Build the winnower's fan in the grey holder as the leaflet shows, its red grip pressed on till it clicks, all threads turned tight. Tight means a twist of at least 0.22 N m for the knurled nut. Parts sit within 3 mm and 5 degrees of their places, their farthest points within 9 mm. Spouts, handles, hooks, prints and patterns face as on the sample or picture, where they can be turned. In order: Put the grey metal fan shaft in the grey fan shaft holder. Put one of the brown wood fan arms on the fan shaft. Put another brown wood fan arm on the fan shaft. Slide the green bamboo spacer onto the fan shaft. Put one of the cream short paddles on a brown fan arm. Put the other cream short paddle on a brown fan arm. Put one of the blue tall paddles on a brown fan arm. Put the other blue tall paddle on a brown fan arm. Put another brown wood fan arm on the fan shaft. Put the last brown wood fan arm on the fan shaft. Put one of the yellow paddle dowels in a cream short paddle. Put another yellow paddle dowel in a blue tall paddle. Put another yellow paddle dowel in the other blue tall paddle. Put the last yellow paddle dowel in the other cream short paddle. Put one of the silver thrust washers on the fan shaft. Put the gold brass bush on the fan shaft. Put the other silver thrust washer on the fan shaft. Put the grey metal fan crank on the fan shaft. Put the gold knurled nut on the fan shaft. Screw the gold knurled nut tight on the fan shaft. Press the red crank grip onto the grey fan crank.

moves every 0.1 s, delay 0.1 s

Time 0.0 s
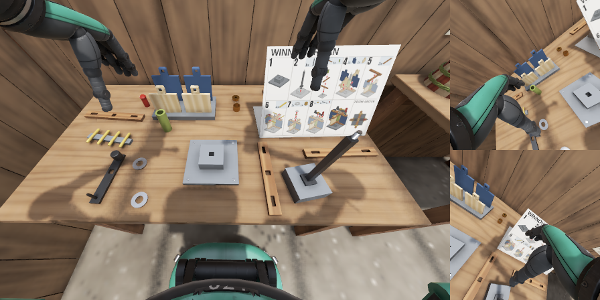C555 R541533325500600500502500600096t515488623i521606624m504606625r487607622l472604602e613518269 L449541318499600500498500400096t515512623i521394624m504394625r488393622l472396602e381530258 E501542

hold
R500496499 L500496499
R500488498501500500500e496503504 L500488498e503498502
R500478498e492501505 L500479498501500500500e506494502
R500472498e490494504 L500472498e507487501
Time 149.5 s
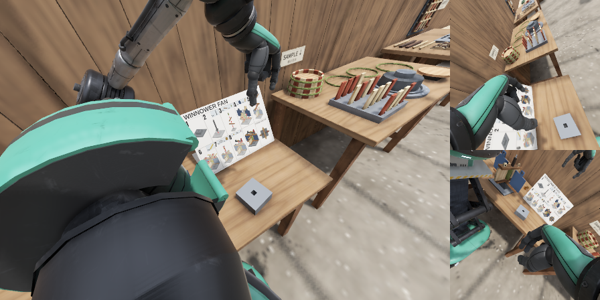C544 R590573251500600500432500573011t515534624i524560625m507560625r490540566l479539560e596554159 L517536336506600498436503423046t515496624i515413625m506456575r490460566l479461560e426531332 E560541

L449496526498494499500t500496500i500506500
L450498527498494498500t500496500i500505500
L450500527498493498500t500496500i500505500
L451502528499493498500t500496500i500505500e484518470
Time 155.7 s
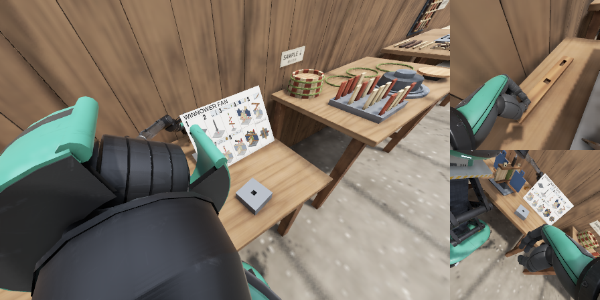C544 R590573251500600500432500573011t515534624i524560625m507560625r490540566l479539560e596554159 L441635423537593500501500400000t511454621i517450625m506455563r490457556l478458551e424566320 E560541

L488500493t512471481i507530476
L487500493t511480487i503512489
L488499494t509485491i502506496m500501500r500499499
L487500493t507491495i501501500m500500499r500499498l500499498
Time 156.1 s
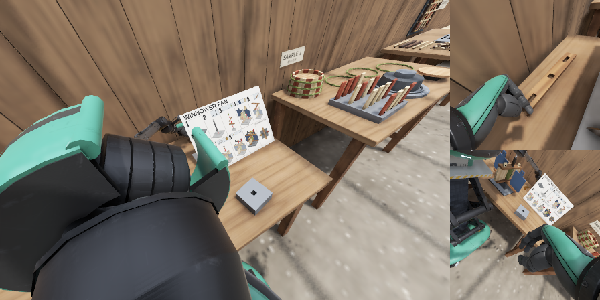C544 R590573251500600500432500573011t515534624i524560625m507560625r490540566l479539560e596554159 L436635421537593500501500400000t510439613i522477610m506453562r489457556l478458551e422566317 E560541

L488500493t505498499i500495503m500499498r500499498
L488500493t503505503i499491506m500499498r500499498
L488500493t502512506i499483511m500499498r500499498l500499498
L487500493t501519507i498477512m501500498r500499499l500500499
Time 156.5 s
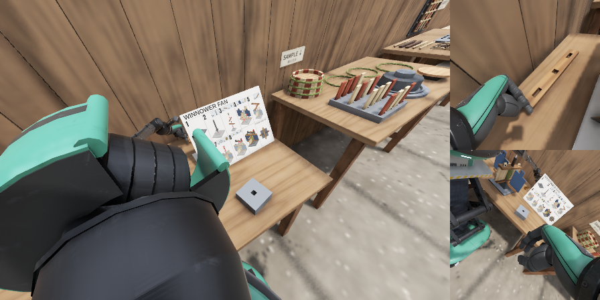C544 R590573251500600500432500573011t515534624i524560625m507560625r490540566l479539560e596554159 L431635418537593500501500400000t511441614i522474613m506451562r490456554l477457549e421567314 E560541

L487499494i499480510m501503500r500500502l501501502
L488500493m500503503r500501504l502502504
L488500493i501492503m500503505r500502505l502502505
L487500493t502520504i500489504m500502512r500503511l501503510
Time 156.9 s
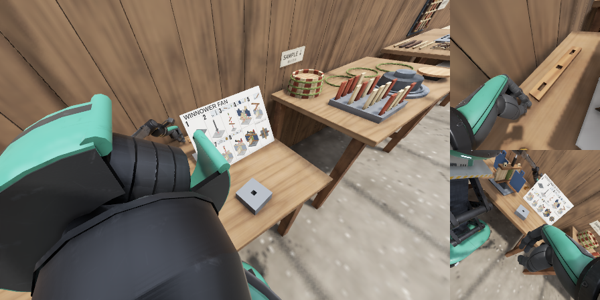C544 R590573251500600500432500573011t515534624i524560625m507560625r490540566l479539560e596554159 L425635415537593500501500400000t509453619i520457623m506454563r490457555l478458550e419567312 E560541

L488499494t502517504
L491496495t502513503l500501505
L495492497t502503501
L497487498t502499500i500499500
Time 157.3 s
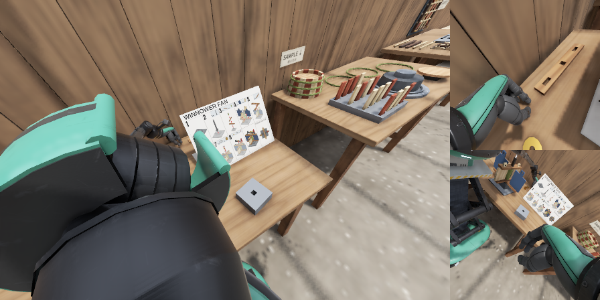C544 R590573251500600500432500573011t515534624i524560625m507560625r490540566l479539560e596554159 L421634413537593500501500400003t511470623i520448626m506456574r490460566l479461560e418567310 E560541

L499484499t502498501i499500500
L500485500t501498501
L501488501t501498500i498499500
L500493500t501497500
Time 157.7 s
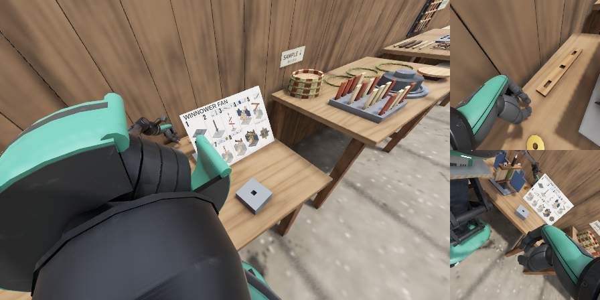C544 R590573251500600500432500573011t515534624i524560625m507560625r490540566l479539560e596554159 L420629412537593500501500400001t513469624i519449626m506456574r490460566l479461560e415565309 E560541

Lt501497500
Lt501497501
Lt501497501i499501500
Lt501496501
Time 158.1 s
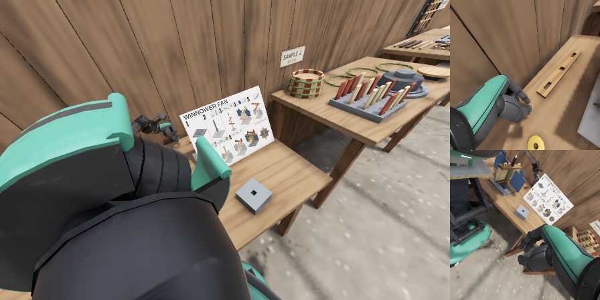C544 R590573251500600500432500573011t515534624i524560625m507560625r490540566l479539560e596554159 L420627412537593500501500400000t514465624i517449626m506456574r490460566l479461560e415564308 E560541

Lt501495500
Lt500494500
Lt501491497i501509497m500500499
L501499500t503474488i505526487m500500497r500500497l500500498
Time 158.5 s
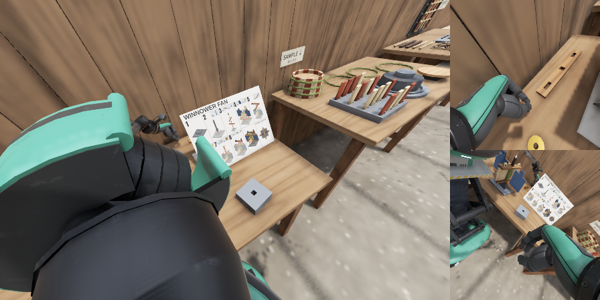C544 R590573251500600500432500573011t515534624i524560625m507560625r490540566l479539560e596554159 L420627412537593500501500400000t515461625i517449626m506456574r490460566l479461560e415564308 E560541

L503498498t503480492i504521491l501500497
L506495495t502489496i502511496m500500497r500500497l501499497
L509488490t501498499i501502499m500500497r500500497l501499497
L512479487t501499499i501499500m500500497r500500497
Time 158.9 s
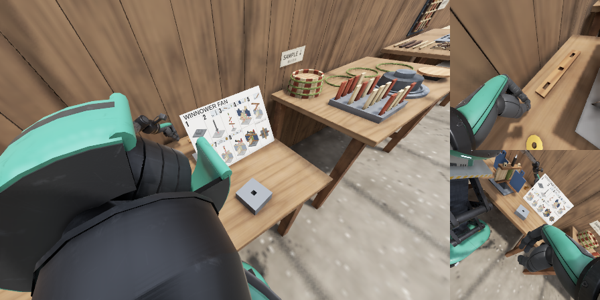C544 R590573251500600500432500573011t515534624i524560625m507560625r490540566l479539560e596553159 L421626411537593500501500400000t514459624i517451625m506456571r490460563l479460557e414563307 E560541

L515470488r500499499l500500499
L518466493500500499500t501496499i500499500m500500501r500499501l500500501
L520471503i500500499
L520481511r500500501
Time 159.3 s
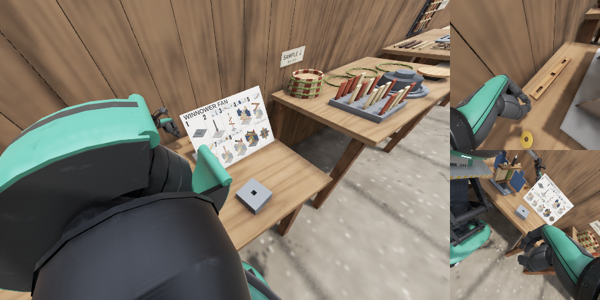C543 R590573251500600500432500573011t515534624i524560625m507560625r490540566l479539560e596554159 L427615407537593501501500400000t514462624i518451625m506456569r490459561l479460555e409558301 E560541

L521494520i500499500
L522505525m500500501r500500501l500501501e514504525
L523517530e520507531
L523525531
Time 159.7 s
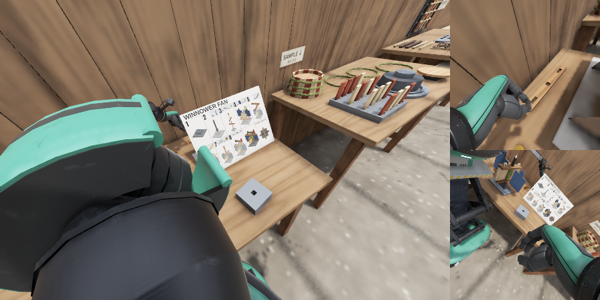C543 R590573251500600500432500573011t515534624i524560625m507560625r490540566l479539560e596554159 L435612414538593500501500400000t514462625i518451625m506456570r490459562l479460556e411557307 E560541

L520526527t500496498
L517521521
L512513514
L508506508t500495499i501500500m500500499r500500499
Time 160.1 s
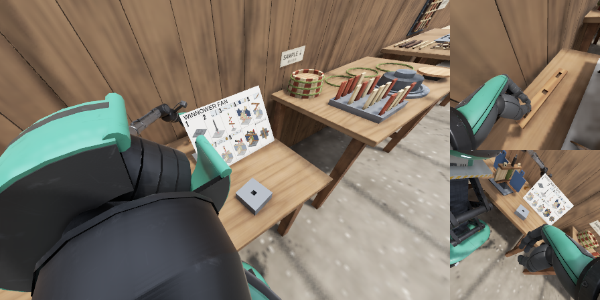C544 R590573251500600500432500573011t515534624i524560625m507560625r490540566l479539560e596553159 L444622425538593500501499400000t514462624i518451625m506456571r490459563l479461557e420559319 E560541

L504502504l500499499
L502501502501500500500m500500498r500500498l500499498
Lt501496498i500499500
Ll501500500
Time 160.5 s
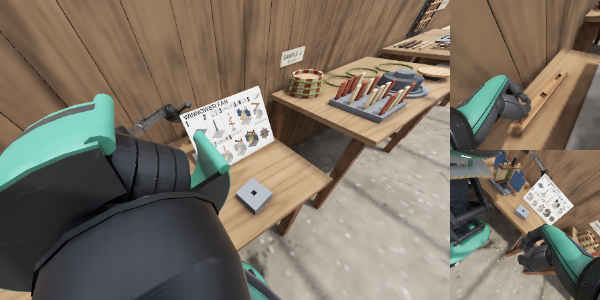C544 R590573251500600500432500573011t515534624i524560625m507560625r490540566l479539560e596554159 L447623428538593500501500400000t514462624i519451625m506456570r490459562l478460556e423559322 E560541

Lm500500501r500500501
Lt500495499m500501500r499500500
Lm500500499
Lm500500499r500500499l500500499
L500501499
L500505499
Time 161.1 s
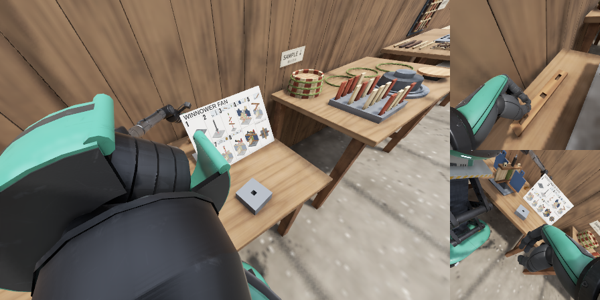C544 R590573251500600500432500573011t515534624i524560625m507560625r490540566l479539560e596554159 L447624428538593501501500400000t514462624i519452625m506456568r490459561l479460555e423559322 E560541

L500510499t501496498
L500516500
L500520500500499500500
L500518500t500496499
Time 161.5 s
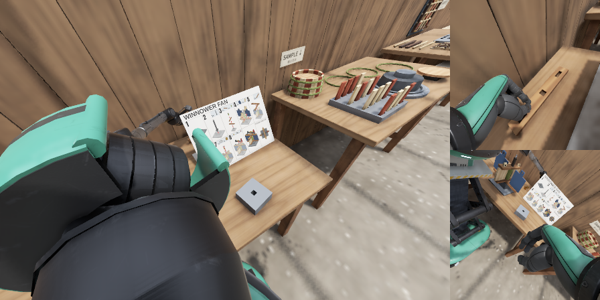C544 R590573251500600500432500573011t515534624i524560625m507560625r490540566l479539560e596554159 L447629427538593500501500400000t514462624i519452625m506456568r490459561l479460555e424561323 E560541

L500513499500500501500
L499509499
L500506500
L500506500
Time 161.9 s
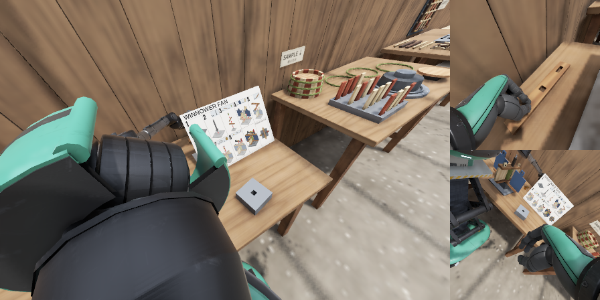C544 R590573251500600500432500573011t515534624i524560625m507560625r490540566l479539560e596554159 L447634427537593500501500400000t514462624i519452625m506456568r490459561l479460555e426563323 E560541

L499505500
L496505498t501488496i501506497
L493505496t503472486i505523486
L489505494t505459473i508535472m500500498r500499498l500499499
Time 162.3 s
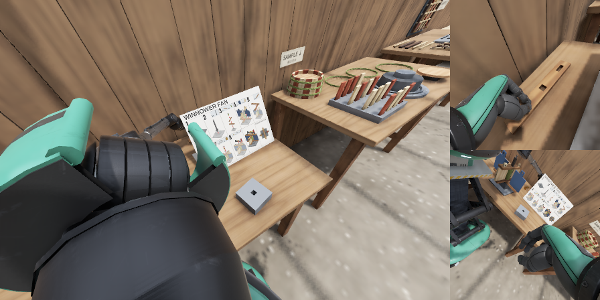C543 R590573251500600500432500573011t515534624i524560625m507560625r490540566l479539560e596554160 L446635427537593501501500400000t515461623i519452625m506456568r490459561l479460555e427564324 E560541

L486505492t505461474i509534472m500500497r500499497l500499498
L486504492t506471482i509527481m500500497l500499498
L487500493t508482488i504510492m500500497r500499497l500499498
L487499493t508483491i503507496m500499498l500499498
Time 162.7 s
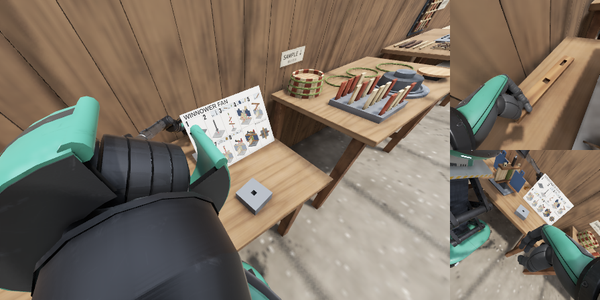C544 R591573251500600500432500573011t515534624i524560625m507560625r490540566l479539560e596554159 L441636424537593501501500400000t510443613i522472611m506455566r490458558l478459553e425565321 E560541

L487499493t508482490i503510493m500500498
L488499493t508481490i504512491r499499499
L488500493t508481489i504514489m500501499
L487500493t508481489
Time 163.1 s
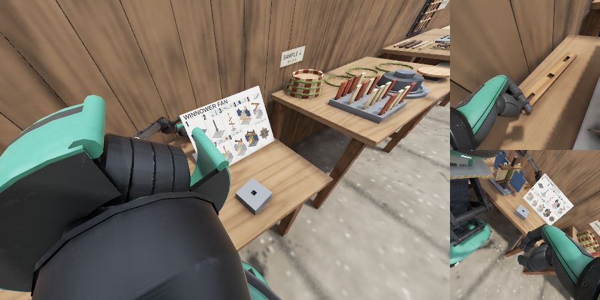C544 R590573251500600500432500573011t515534624i524560625m507560625r490540566l479539560e596554159 L436636421537593501501500400000t511439613i522475610m506452566r490457556l478458551e423565318 E560541

L488499493t506488493i501501500m500500498r500499498l500499498
L488500493t502527511i495469518m500505507r500503507l501503506
L488500493t502525510m500506508r500503511l501503509
L487500493i497474512
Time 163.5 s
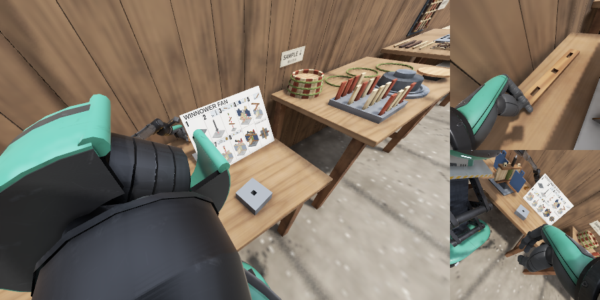C544 R590573251500600500432500573011t515534624i524560625m507560625r490540566l479539560e596554159 L431636418537593501502500400000t510447618i520467618m506454570r490459559l478460554e421566316 E560541

L487500493t504514504r500500504
L487500493t504514504i500487505
L488500493
L488499493
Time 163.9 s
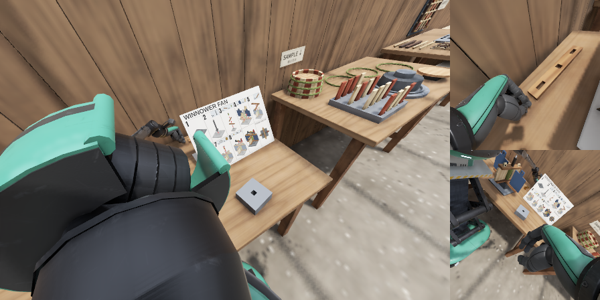C544 R590573251500600500432500573011t515534624i524560625m507560625r490540566l479539560e596554159 L425636416537593501502500400000t509460622i519454624m506457574r490460566l479461560e419566313 E560541

L488499493t502501501i500497501
L488500493t501498500
L489499494t501497500i499501500
L492495496t501497500
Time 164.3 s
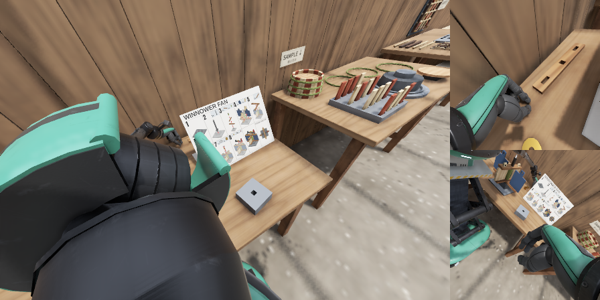C544 R590573251500600500432500573011t515534624i524560625m507560625r490540566l479539560e596554159 L420636413537593501502500400000t513464624i519447626m506457574r490460566l479461560e418566311 E560541

L496490498i499501499
L498486499t501498501i499501500
L499484499t501498501
L500485500t501496501i499501500
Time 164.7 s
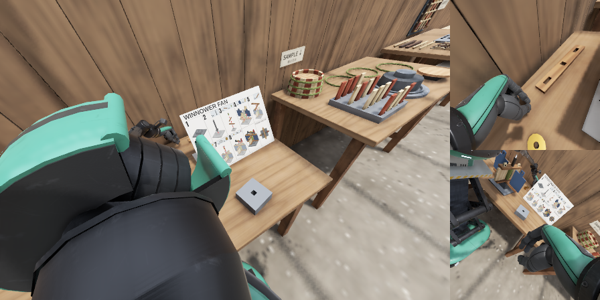C544 R590573251500600500432500573011t515534624i524560625m507560625r490540566l479539560e596554159 L419631412537593501502500400000t514462624i517448626m506457574r490460566l479461560e416565309 E560541

L500488500t501497500
L500493500t503481493i503520492m500500499r500500499l500500499
L500497500t505467482i507534481m500500497r500500497l500500497
Lt503477490i504523489l501500497
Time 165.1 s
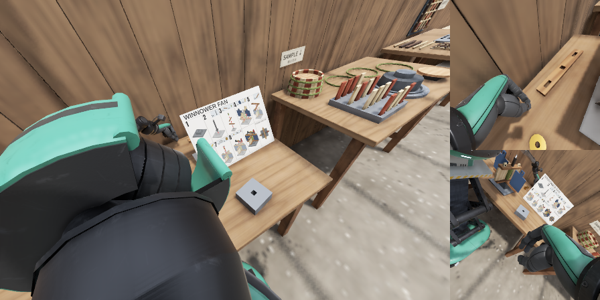C544 R590573251500600500432500573011t515534624i524560625m507560625r490540566l479539560e596554159 L419627412537593501502500400000t514459625i517450625m506457573r490460565l478461559e414562308 E560541

Lt502494497i501505498m500500497r500500497l501499497
Lt503496498i501502499m500500497r500500497l501499498
Lt502497498i501502499m500500497l500500498
Lm500500497r500499497l500500498
